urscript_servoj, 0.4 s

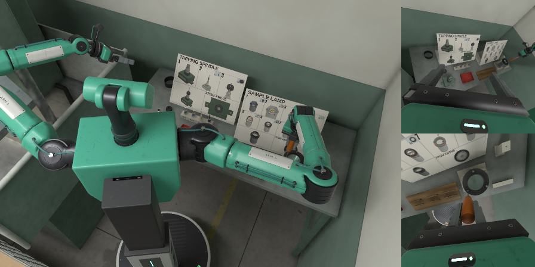R joints 80 126 -95 117 -91 76 27, 207 -665 1086, -1 0 -100, -59 -81 1, 25. L joints 126 44 -117 113 135 -28 173, 562 42 1346, 23 -78 -58, -85 -45 27, 110. Torso joints 793. Base. Camera -562 -188 2283, 59 -5 -81, -9 -100 -1
servoj([1.3971, 2.1933, -1.6617, 2.0368, -1.5878, 1.3243, 0.4747]) # right
rq_move(197) # right
servoj([2.1983, 0.7761, -2.0391, 1.9771, 2.3503, -0.4925, 3.0126]) # left
rq_move(0) # left
set_torso([0.793])
set_base([0.000, 0.000, 0.0000])

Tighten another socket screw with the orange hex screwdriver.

servoj([1.3961, 2.1965, -1.6574, 2.0434, -1.5917, 1.3230, -0.4071]) # right
rq_move(255) # right
servoj([2.1999, 0.7763, -2.0380, 1.9765, 2.3515, -0.4949, 3.0132]) # left
set_torso([0.792])
